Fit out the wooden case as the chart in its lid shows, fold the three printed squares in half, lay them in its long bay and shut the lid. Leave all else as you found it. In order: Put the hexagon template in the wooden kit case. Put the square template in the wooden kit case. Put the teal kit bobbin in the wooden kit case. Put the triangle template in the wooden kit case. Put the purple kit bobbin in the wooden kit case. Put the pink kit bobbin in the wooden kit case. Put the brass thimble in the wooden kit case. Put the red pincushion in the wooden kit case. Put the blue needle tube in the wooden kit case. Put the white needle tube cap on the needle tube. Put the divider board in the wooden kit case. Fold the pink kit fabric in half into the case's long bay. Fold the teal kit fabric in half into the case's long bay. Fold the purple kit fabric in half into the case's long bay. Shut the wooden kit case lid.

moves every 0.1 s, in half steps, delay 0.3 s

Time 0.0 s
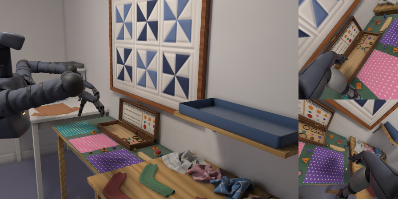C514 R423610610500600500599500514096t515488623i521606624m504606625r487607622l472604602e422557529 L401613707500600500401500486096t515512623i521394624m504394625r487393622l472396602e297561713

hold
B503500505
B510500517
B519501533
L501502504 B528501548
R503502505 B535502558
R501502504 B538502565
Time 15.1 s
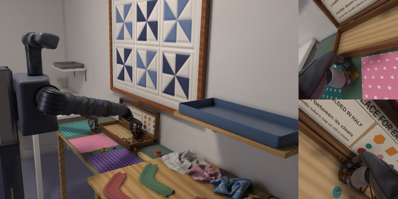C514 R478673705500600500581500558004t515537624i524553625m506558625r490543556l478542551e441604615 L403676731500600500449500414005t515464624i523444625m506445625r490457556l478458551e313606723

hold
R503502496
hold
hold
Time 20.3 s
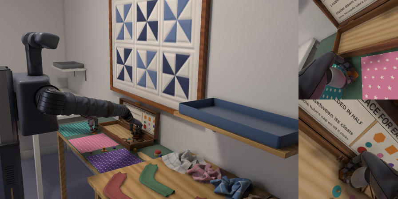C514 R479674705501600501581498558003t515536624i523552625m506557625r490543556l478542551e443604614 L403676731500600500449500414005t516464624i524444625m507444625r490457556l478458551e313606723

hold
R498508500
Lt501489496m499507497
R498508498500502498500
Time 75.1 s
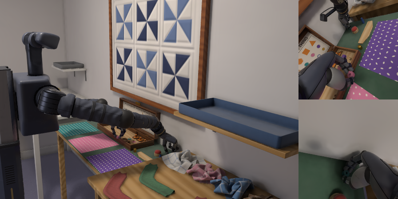C514 R532677641501600500599499512013t515533624i523561625m506561625r490543556l478542551e470604570 L454662672499600499400499507013t515469624i524441626m506441625r490457556l478458551e360623714

L563504543500480498500
L556514537500484500500
L543532531
L527538519
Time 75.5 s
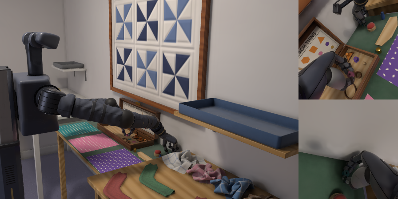C514 R532677641501600500599499512013t515533624i523561625m506561625r490543556l478542551e470604570 L467663680500600500400500495012t515468624i524442625m505442625r490457556l478458551e369622710

L512534511e503504494
L504522503t500492498i499506498m501502499
L500508500t500493498i499505498
L498502498500500498500
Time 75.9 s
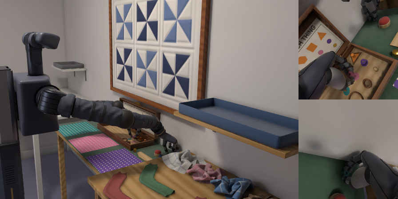C514 R532677641501600500599499512013t515533624i523561625m506561625r490543556l478542551e470604570 L477668687499600499401499488012t515468624i524442625m505442625r490457556l478458551e375622706

Lt500493498
hold
hold
L498500500
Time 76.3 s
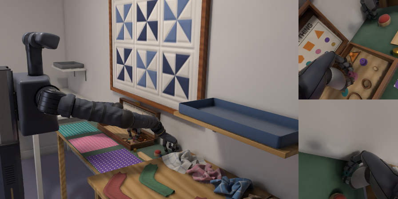C514 R532677641501600500599499512013t515533624i523561625m506561625r490543556l478542551e470604570 L477671687500600500401500488012t515469624i524442625m506441625r490457556l478458551e375623706

L496502499
L498506500
L500508500
L500508500
L500510500
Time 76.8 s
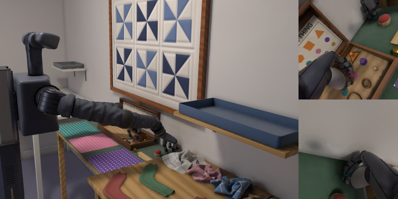C514 R532677641501600500599499512013t515533624i523561625m506561625r490543556l478542551e470604570 L477671687500600500401500488012t515469624i524442625m506441625r490457556l478458551e375623706

L500510500
L500508500
L500508500
L500506500
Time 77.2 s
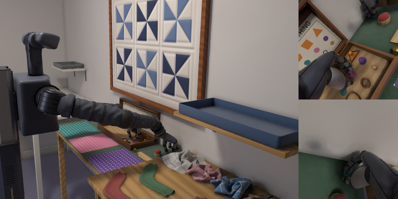C514 R532677641501600500599499512013t515533624i523561625m506561625r490543556l478542551e470604570 L477673687500600500401500488012t515469624i524442625m506441625r490457556l478458551e375624705

hold
hold
L498500500t501495499i499504499m500501500r500500501
Lt500498500i500501500r500500501
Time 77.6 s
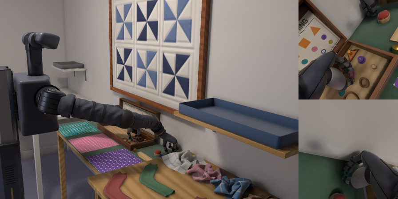C514 R532677641501600500599499512013t515533624i523561625m506561625r490543556l478542551e470604570 L477675687500600500401500488012t515469624i524442625m506441625r490457556l478458551e375624705

Lt500501500i500499500m500499500r500500499
Lt500502500i500498500m500498500r500500499
Lt500503500i500497500m500496500
Lt500504500i500496500m500496500
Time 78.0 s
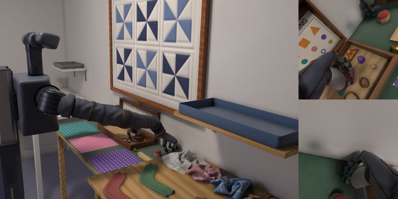C514 R532677641501600500599499512013t515533624i523561625m506561625r490543556l478542551e470604570 L477675687500600500401500488013t515469624i525442626m506441625r490457556l478458551e375625705

Lt500501500i500495500m500496500r500500501l500501501
Li499496500r500503503l501503503
Lr500502506l501502505
Lm500499500r500501504
